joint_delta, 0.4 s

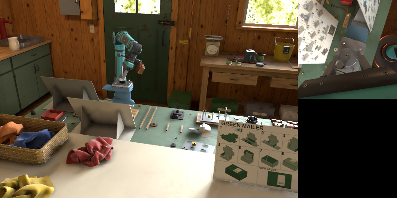R joints -31 -6 98 -26 88 -89, 569 189 313, 22 -37 -90, -86 -50 -1, 55. Base. Camera 2323 780 967, -89 -20 -41, -22 97 2

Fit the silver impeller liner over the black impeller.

R501499525499479510490 B500500500
